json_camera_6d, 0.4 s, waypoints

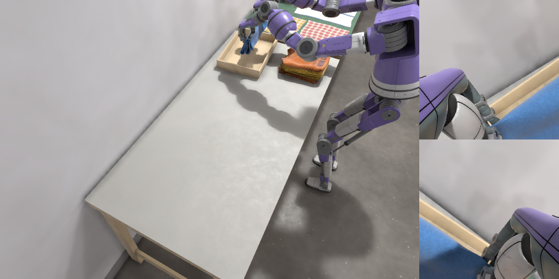R 284 -698 1707, 1 62 78, -91 -32 26, 4, tips 15 31 124, 22 50 126, 4 50 127, -13 48 122. L 196 -547 1586, 0 63 78, 91 32 -26, 4, tips 16 -30 125, 22 -49 125, 4 -48 125, -12 -48 122. Base. Camera 1091, 0 -63 -78
{"right": {"position": [0.284, -0.698, 1.707], "rotation": [-0.416, 0.713, -0.565, -0.909, -0.323, 0.263], "gripper": 0.004, "thumb": [0.015, 0.031, 0.124], "index": [0.022, 0.050, 0.126], "middle": [0.004, 0.050, 0.127], "ring": [-0.013, 0.048, 0.122]}, "left": {"position": [0.196, -0.547, 1.586], "rotation": [0.418, -0.706, 0.571, 0.908, 0.324, -0.264], "gripper": 0.004, "thumb": [0.016, -0.030, 0.125], "index": [0.022, -0.049, 0.125], "middle": [0.004, -0.048, 0.125], "ring": [-0.012, -0.048, 0.122]}, "base": [0.000, 0.000, 0.000]}

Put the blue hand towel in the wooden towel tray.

{"right": {"position": [0.285, -0.698, 1.707], "rotation": [-0.417, 0.713, -0.564, -0.909, -0.323, 0.263], "gripper": 0.000, "thumb": [0.021, 0.078, 0.099], "index": [0.017, 0.021, 0.110], "middle": [0.006, 0.033, 0.117], "ring": [-0.012, 0.047, 0.122]}, "left": {"position": [0.196, -0.547, 1.586], "rotation": [0.418, -0.706, 0.572, 0.908, 0.325, -0.264], "gripper": 0.000, "thumb": [0.022, -0.078, 0.099], "index": [0.018, -0.022, 0.109], "middle": [0.005, -0.034, 0.117], "ring": [-0.012, -0.047, 0.121]}, "base": [-0.001, -0.015, 0.000]}
